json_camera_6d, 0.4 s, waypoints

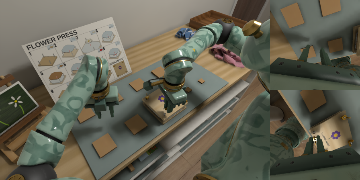R 128 68 622, 3 69 72, -35 -67 65, 12. L -108 89 598, 3 69 73, 99 -10 5, 36. Base. Camera 595, -3 -69 -73
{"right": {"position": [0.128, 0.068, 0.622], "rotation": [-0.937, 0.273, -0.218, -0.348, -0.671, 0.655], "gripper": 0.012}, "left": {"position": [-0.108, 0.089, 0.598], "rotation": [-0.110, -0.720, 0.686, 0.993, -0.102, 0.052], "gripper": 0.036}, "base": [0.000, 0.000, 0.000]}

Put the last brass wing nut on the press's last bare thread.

{"right": {"position": [0.126, 0.071, 0.622], "rotation": [-0.934, 0.281, -0.221, -0.355, -0.667, 0.654], "gripper": 0.000}, "left": {"position": [-0.108, 0.089, 0.598], "rotation": [-0.110, -0.720, 0.686, 0.993, -0.102, 0.052], "gripper": 0.036}, "base": [0.000, 0.000, 0.000]}
